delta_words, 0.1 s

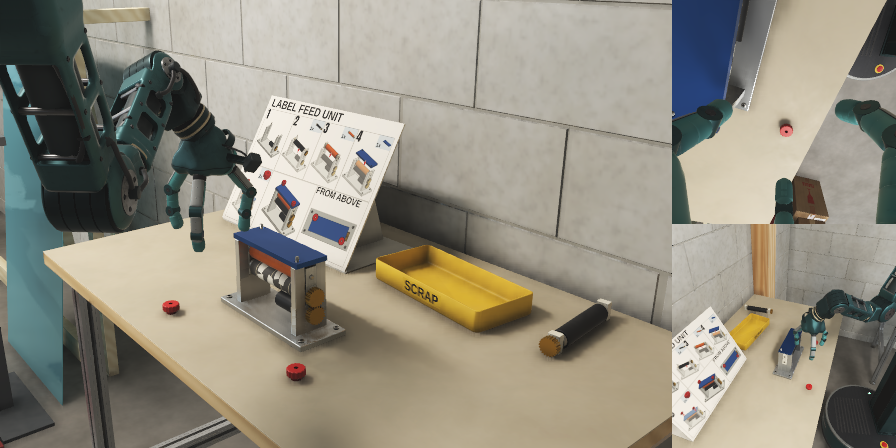R -200 388 1084, -3 100 1, -88 -2 -47, 103, tips 0 -60 153, 52 30 153, -52 30 152. Base. Camera 552, 0 33 94, 100 0 0

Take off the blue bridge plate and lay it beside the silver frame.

R right 57 up 7 away 5 ccw 7 tipright 2 open 1t500499500i500500500m500500500 B500500500
